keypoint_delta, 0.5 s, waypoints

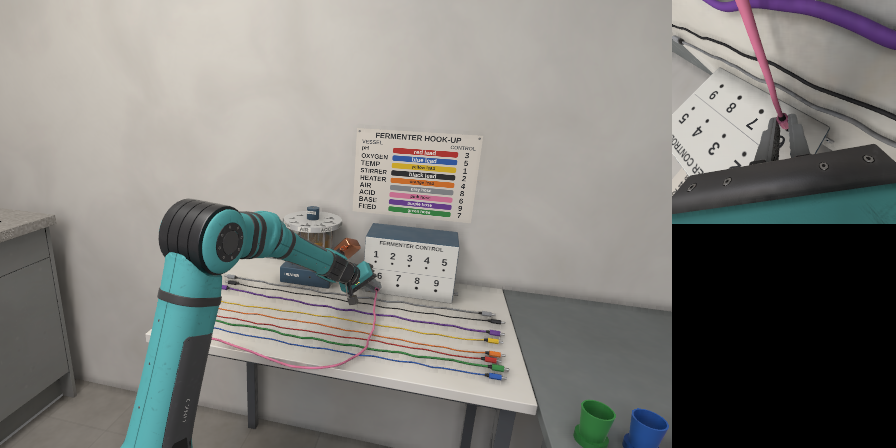R 152 604 1270, 66 53 53, -70 69 18, 14. Camera 652, 1 30 95, 100 -4 0

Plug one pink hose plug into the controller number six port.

R504500514491509502510491498
